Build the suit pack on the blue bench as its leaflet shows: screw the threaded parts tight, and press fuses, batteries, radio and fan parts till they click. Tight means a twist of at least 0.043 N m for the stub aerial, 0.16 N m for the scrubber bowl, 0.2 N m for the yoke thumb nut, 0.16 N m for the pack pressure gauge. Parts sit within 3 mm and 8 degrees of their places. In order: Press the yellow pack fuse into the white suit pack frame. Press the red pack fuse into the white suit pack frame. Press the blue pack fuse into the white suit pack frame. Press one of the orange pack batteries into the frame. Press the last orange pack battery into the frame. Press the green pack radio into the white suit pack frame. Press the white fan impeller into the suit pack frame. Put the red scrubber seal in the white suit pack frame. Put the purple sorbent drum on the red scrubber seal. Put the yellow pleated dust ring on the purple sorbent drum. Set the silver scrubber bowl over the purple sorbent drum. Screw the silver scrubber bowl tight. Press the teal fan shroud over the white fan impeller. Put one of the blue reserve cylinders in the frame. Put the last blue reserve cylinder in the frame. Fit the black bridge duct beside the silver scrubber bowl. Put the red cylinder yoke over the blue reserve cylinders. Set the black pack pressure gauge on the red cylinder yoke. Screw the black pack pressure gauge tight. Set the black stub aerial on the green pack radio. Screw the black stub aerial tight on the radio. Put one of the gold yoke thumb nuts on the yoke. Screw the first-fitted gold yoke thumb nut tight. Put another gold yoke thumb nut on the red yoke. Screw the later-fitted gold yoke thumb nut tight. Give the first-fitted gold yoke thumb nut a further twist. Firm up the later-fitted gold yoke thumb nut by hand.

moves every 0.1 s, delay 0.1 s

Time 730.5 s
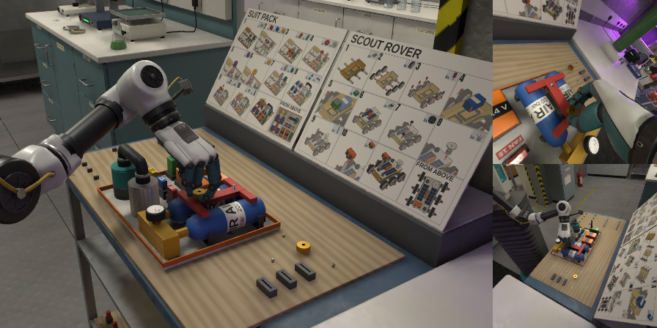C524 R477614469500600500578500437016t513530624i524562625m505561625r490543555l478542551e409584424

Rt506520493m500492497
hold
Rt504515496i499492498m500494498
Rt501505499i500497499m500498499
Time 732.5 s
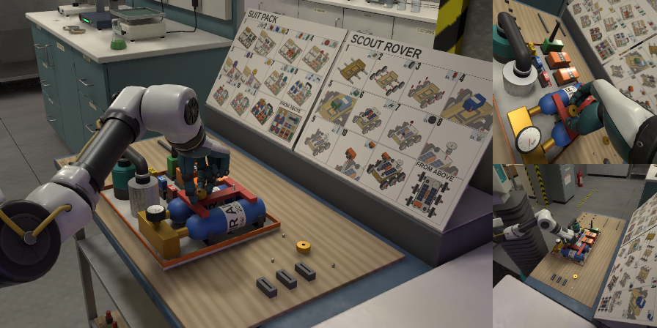C524 R477614469501600499529501596030t515524624i524569625m507569625r490541566l479539559e430584381

R499498500500450501500
R499497500500450501500
R499497501500448502500
R499497501500449502500
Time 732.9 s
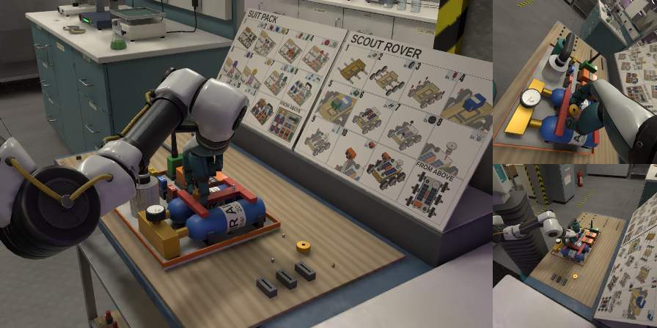C524 R478614469502600499449501586030t515524624i524569625m507569625r490541566l479539559e442575393

R498497501500452501500
R497497500500470501500
R497497499499488501500
hold
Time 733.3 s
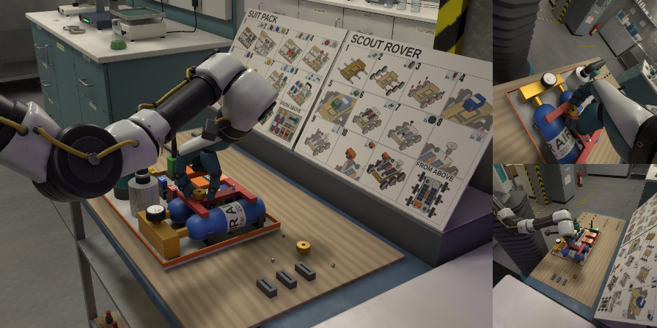C524 R478614470500600501412500547030t515524624i524569625m507569625r490541566l479539559e443570407

hold
hold
hold
Rt500506500i500495500m500495500
